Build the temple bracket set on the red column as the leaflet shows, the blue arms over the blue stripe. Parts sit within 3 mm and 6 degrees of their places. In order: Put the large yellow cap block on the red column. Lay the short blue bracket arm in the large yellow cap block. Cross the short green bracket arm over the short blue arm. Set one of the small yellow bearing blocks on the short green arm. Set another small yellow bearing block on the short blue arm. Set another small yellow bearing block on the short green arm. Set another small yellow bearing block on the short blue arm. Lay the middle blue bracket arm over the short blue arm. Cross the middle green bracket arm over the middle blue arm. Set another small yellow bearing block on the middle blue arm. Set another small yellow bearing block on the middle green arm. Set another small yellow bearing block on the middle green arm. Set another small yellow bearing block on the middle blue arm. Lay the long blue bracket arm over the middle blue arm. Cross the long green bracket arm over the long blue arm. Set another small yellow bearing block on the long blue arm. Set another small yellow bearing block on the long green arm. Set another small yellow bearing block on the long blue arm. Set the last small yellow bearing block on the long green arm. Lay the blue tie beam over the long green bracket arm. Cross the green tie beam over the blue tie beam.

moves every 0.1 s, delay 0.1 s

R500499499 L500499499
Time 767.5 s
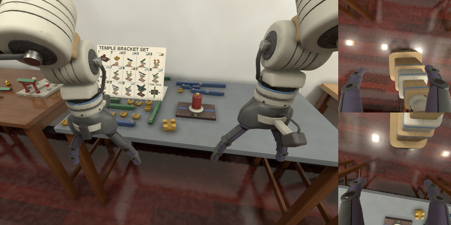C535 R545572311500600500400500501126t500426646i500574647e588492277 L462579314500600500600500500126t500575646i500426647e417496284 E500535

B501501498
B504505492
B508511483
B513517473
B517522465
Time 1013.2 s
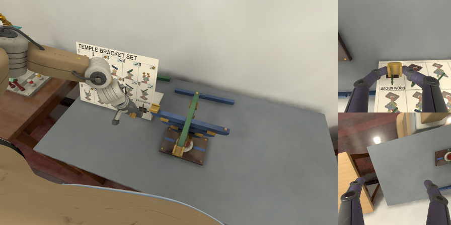C555 R615571271500600500418500558126t500426646i500574647e623492218 L461648357510595528405500531025t500522645i500480646e409551328 E523554

L534450511500508501500
L538452511500515500500
L539457510499520500500
L541460508499522500500
L542465504500524501500
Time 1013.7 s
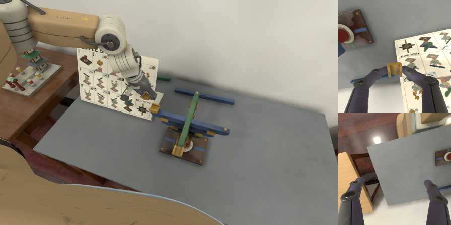C555 R615571271500600500418500558126t500426646i500574647e622492218 L479624362515596525414500552025t500522645i500480646e419538332 E523554

L544467500500526500500e531478504
L544472495500526500500
L544475490500526500500
L543480484500526500500
L543482479500527499500
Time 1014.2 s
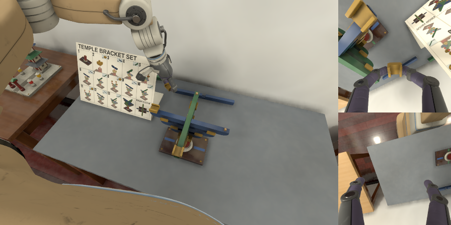C555 R615571271500600500418500558126t500426646i500574647e622492218 L503610360524596515447500585025t500522645i500480646e434528334 E523554

L542486475500527499500
L540490471500526499500
L539493467500526500500
L537496463500526500500
L537499460500525499500
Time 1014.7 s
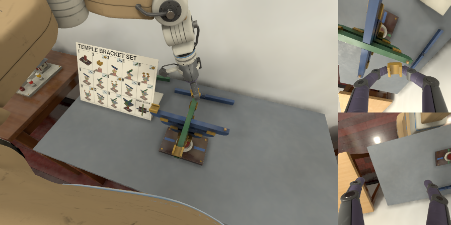C555 R615571271500600500418500558126t500426646i500574647e622492218 L525605345529596502493500600025t500522645i500480646e451525332 E523554

L535501458500523499500
L532503457500520500500
L529504458500518500500e534499484
L523505465500511499500
L517506472500505499500
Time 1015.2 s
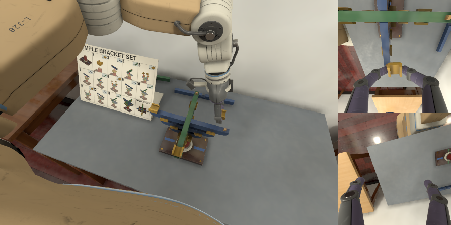C555 R615571271500600500418500558126t500426646i500574647e622492218 L542607324527596491530500595025t500522645i500480646e469524325 E523554

L509508483
L502508492
L499506497
L498504499
hold
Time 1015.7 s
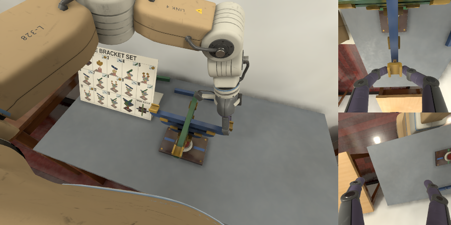C555 R615571271500600500418500558126t500426646i500574647e622492218 L546611318528596490532500595025t500522645i500480646e474527322 E523554

hold
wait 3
L497499500
hold
hold
L498498499
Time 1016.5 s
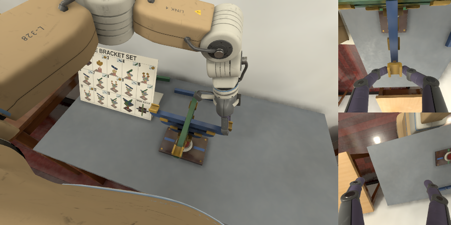C555 R615571271500600500418500558126t500426646i500574647e622492218 L546611318528596490532500595025t500522645i500480646e474527323 E523554

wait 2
L498500499
L498502499501501500500
L498504499
L499504499500500500500
L499503499
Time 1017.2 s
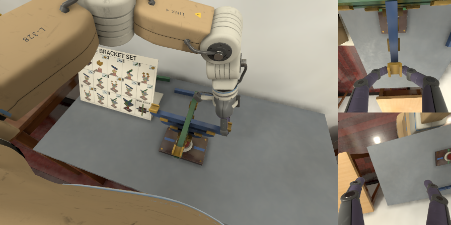C555 R615571271500600500418500558126t500426646i500574647e622492218 L546613318528596491533500594025t500522645i500480646e474528323 E523554

L498503499
L498503499
L499502499
L499501499
hold
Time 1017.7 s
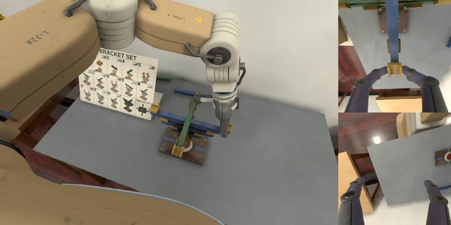C555 R615571271500600500418500558126t500426646i500574647e622492218 L546615318528596491532500595025t500522645i500480646e475529323 E523554

L498499499
hold
hold
Lt500494498i500508498
Lt500499500i500501500
Lt500502500i500498500
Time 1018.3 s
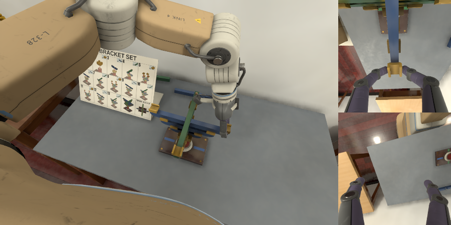C555 R615571271500600500418500558126t500426646i500574647e622492218 L546615318528596491532500595025t500522645i500480646e475530323 E523554

Lt500504500i500496500
Lt500505500i500496500
hold
Lt500502500i500497500
hold
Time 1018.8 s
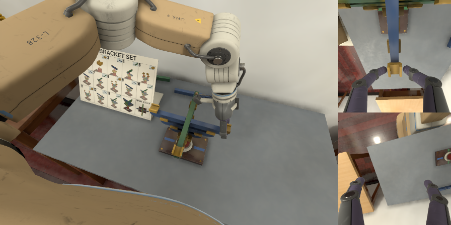C555 R615571271500600500418500558126t500426646i500574647e622492218 L546615318528596491532500595035t500527646i500475647e475530323 E523554

Li500498500
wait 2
L498495499
L498490499
L497484500
L493481500500498500500t500502500i500498500
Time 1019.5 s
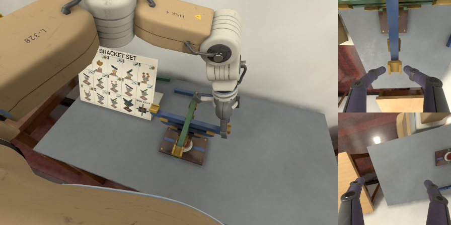C555 R615571271500600500418500558126t500426646i500574647e622492218 L546613318528596491532500595038t500527646i500473647e474529323 E523554

L479483503500494501500
L464487506500488502500
L453491510500483502500
L447492512500479502500
L445493513500477503500e457492512
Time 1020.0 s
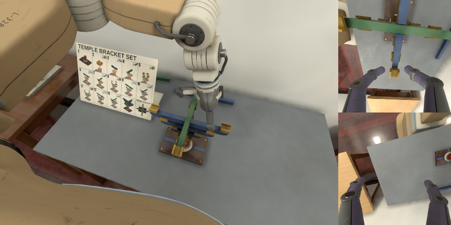C555 R615571271500600500418500558126t500426646i500574647e622492218 L531606321527596497513500599041t500529646i500471647e462524328 E523554

L446494514500475504500e461492508
L446494515499474504500
L448494515499473504500
L450495516499472504500e465488500
L451495517498472503500e469486496
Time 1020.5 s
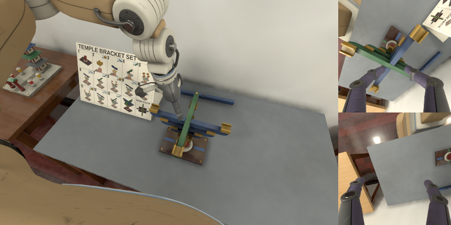C555 R615571271500600500418500558126t500426646i500574647e622492218 L501603331520598508462500593042t500529646i500471647e437520333 E523554

L452495518498472503500e468486495
L452496518498472503500e470489494
L454496518497472503500e472491493
L454496519497471503500e474491492
L455495520497471503500e475494492
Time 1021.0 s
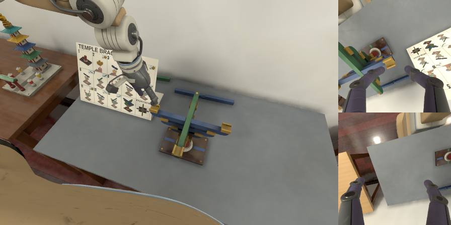C555 R615571271500600500418500558126t500426646i500574647e623492218 L477601341510599512422501562042t500529646i500471647e420514329 E523554

L455495521497471502500e475498492
L455496521497472502500
L454495523497471502500e478499491
L455496522497472502500e483496491
L455495523498472501500e484499492
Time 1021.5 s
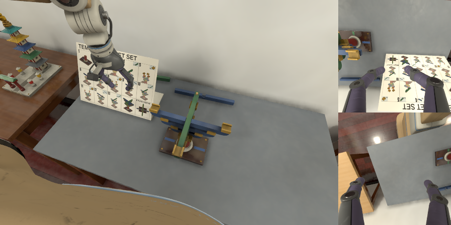C555 R615571271500600500418500558126t500426646i500574647e623492218 L455600351502600509402501519042t500529646i500471647e408513325 E523554

L454495524498473501500e486503494
L452495525497473500500e488505495
L452495525497474500500e492504497
L451495524498475500500e496503499
L450494524498476500500
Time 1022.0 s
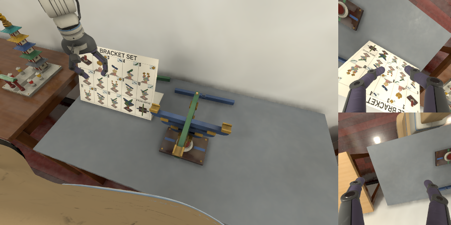C555 R615571271500600500418500558126t500426646i500574647e623492218 L431598365500600503404501471042t500529646i500471647e400515321 E523554

L452494522499478500500
L458495518499483500500
L465495513499487500500
L477496508500492501500
L488497503501496501500
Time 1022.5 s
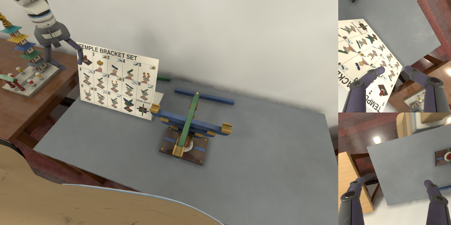C555 R615571271500600500418500558126t500426646i500574647e623492218 L409596374501600500419501441042t500529646i500471647e401516322 E523554

hold
L499498499
hold
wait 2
R500499498
L502498498
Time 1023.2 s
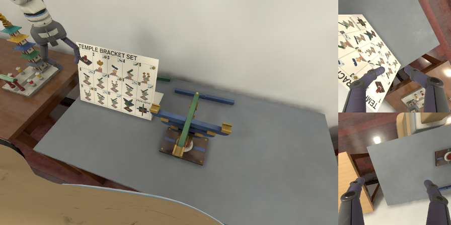C555 R615571271500600500418500558126t500426646i500574647e623492218 L407596375500600500420500439042t500529646i500471647e401517322 E523554

L503498497
hold
hold
hold
B499501498
B497506491
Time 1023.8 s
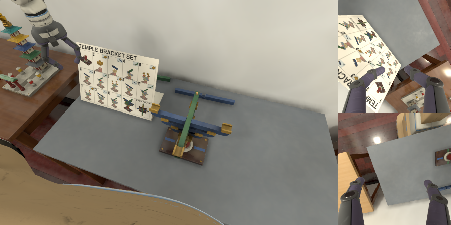C555 R615571271500600500418500558126t500426646i500574647e623492218 L407596375500600501420500440042t500529646i500471647e401517322 E523554

B493513481
B490520471
B486526462
B483533452
B481539444
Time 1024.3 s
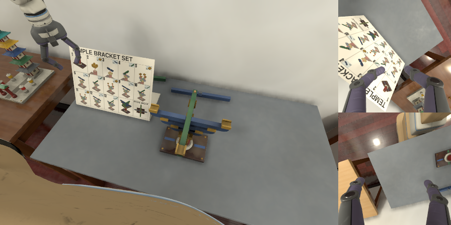C555 R615571271500600500418500558126t500426646i500574647e622492217 L407595375500600501420500440042t500529646i500471647e400516322 E523554

B479544437
L499500499 B477547432
B476551426
B475554421
B475554422
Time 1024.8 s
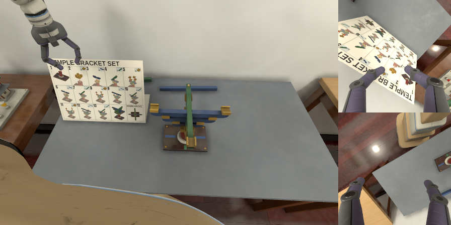C555 R615571271500600500418500558126t500426646i500574647e622492218 L407595375500600500420500440042t500529646i500471647e401517322 E523554

B474556420
B474556420
B475553423
B476550427
B478547433
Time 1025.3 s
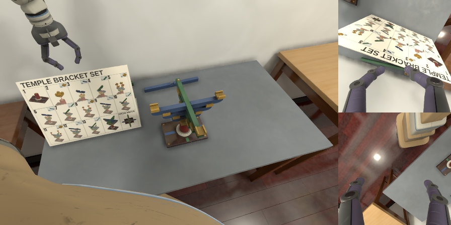C555 R615571271500600500418500558126t500426646i500574647e623492218 L408596375500600500420500440042t500529646i500471647e402517323 E523554

B479544438
B481539444
L500498498500500500500 B484532453
B487526461
B490520470
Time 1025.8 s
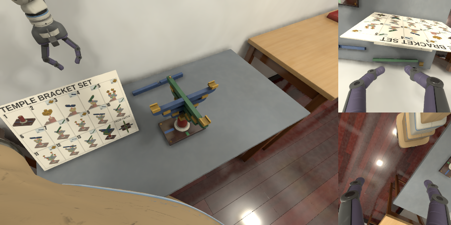C555 R616571271500600500418500558126t500426646i500574647e622492216 L408596375500600500420500440042t500529646i500471647e402517324 E523554

B493512482
B497506492
hold
hold
hold
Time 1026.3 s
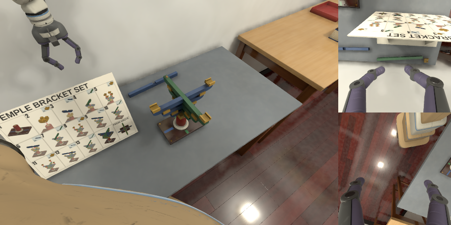C555 R616571271500600500418500558126t500426646i500574647e623492218 L408596375500600500420500440042t500529646i500471647e402517323 E523554

hold
R499499498
R500503498e505511504 L500502498e503508503
R500510499e509525506 L501509498e503516503
R501518499e507531506 L501518498e503522503
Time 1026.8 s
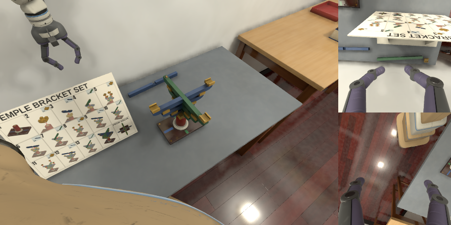C555 R615571271500600500418500558126t500426646i500574647e624493218 L407596375500600500420500440042t500529646i500471647e401517323 E523554

R501524499e503528504 L501523498e502524502
R500527498e502526503 L500526498e502525502
R500524498e501524503 L500524498e502524502
R500522498e500523503 L500522498e502523502
R500521498e500522503 L501520498e503523502
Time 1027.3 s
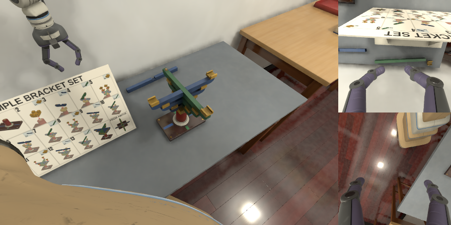C555 R615573271500600500418500558126t500426646i500574647e626497219 L407597375500600500420500440042t500529646i500471647e401518322 E523554

R500520498e500521502 L501519498e503522502
R500518499e499520502 L500518498e503520502
R500514499e498518502 L500513499e503518502
R500507498e498511502 L500506499e504511502
R500501498
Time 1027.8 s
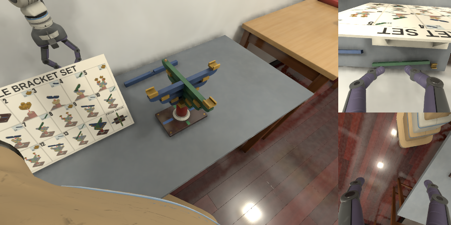C555 R615572270500600500418500558126t500426646i500574647e626497218 L407596374500600500420500440042t500529646i500471647e400518322 E523554

hold
hold
hold
L498500499
L495502501500501500500
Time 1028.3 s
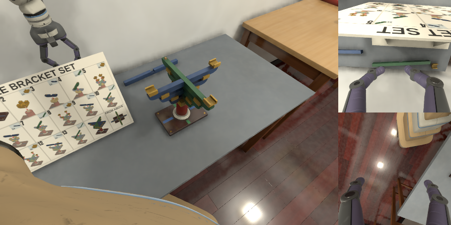C555 R615571270500600500418500558126t500426646i500574647e626496218 L407595374500600500420500440042t500529646i500471647e400517322 E523554

L489504504500503500500
L484507507500506500500
L481508509500506500500
L482508509500505501500
L487505506500504501500
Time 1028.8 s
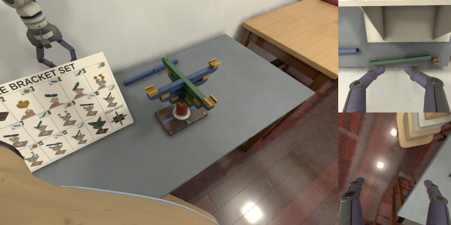C555 R615571270500600500418500558126t500426646i500574647e626496218 L400599378501600499416500445042t500529646i500471647e405520325 E523554

L493502503
L497499500501500500500
hold
hold
hold
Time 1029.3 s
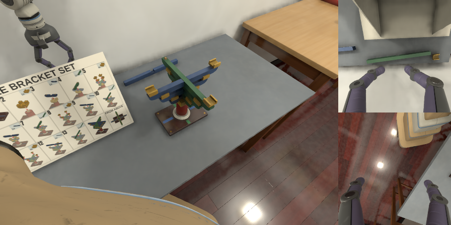C555 R615571270500600500418500558126t500426646i500574647e626496218 L396600380500600500415500447042t500529646i500471647e409523327 E523554

L498500498
L493502497
L483505495
L472508493501499501500
L461511490502498502500
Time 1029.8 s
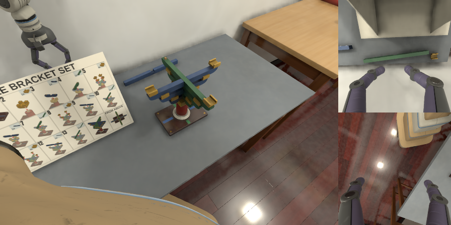C555 R615571270500600500418500558126t500426646i500574647e625496218 L391602379500600500415500447042t500529646i500471647e408524327 E523554

L453514487503498502500
L449519483504498502500
L449523479505497503500
L452526477505496503500e467517479
L456528475504497503500e472520479
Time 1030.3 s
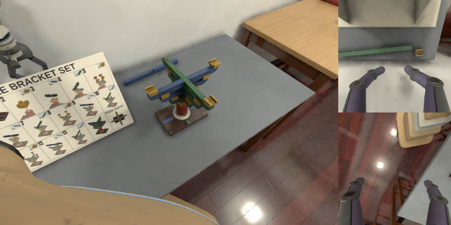C555 R615571270500600500418500558126t500426646i500574647e626496218 L366613372496600506418500443042t500529646i500471647e395530321 E523554

L461531474504497503500e473519475
L466532474504497503500
L473529478503498503500
L482525483502499502500
L492516490
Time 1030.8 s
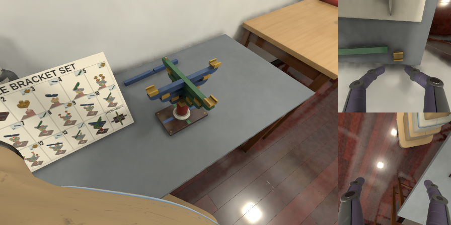C555 R615571270500600500418500558126t500426646i500574647e626496218 L349630361491599511420499440042t500529646i500471647e382539310 E523554

L497509493
L500503497
hold
hold
L501498499
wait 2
L501498499
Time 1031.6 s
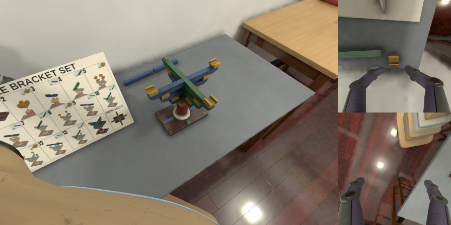C555 R615571270500600500418500558126t500426646i500574647e626496218 L347634359491599512420500439042t500529646i500471647e380541308 E523554

L502498500
hold
hold
hold
L500502498
L501507498
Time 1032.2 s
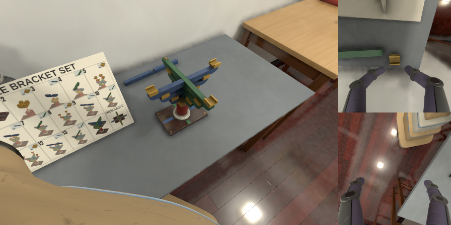C555 R615571270500600500418500558126t500426646i500574647e626496218 L347634359491599512420500439042t500529646i500471647e381541308 E523554

L501513499
L501517499
L501517499
L501515499
L501511499
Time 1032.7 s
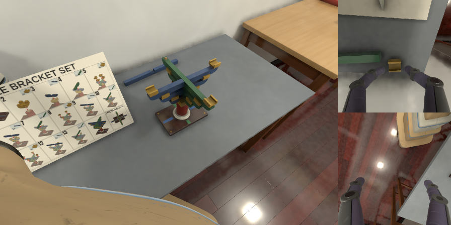C555 R615571270500600500418500558126t500426646i500574647e626496218 L347642359491599511420500439042t500529646i500471647e383546310 E523554

L500508498t500496500i500505500
L500504498
L501502499t500496500i500505500
L501500499t500496500i500505500
Lt500496500i500505500
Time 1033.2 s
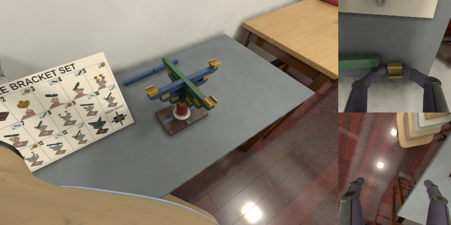C555 R615571270500600500418500558126t500426646i500574647e626496218 L347647359491599512420500439033t500525646i500476647e385550311 E523554

Lt500496500i500505500
Lt500499500i500502500
Lt500497499i500507498
Lt500493498i500513496
Lt500489496i500517493
Li500515494
L501497499t500488496i500516494
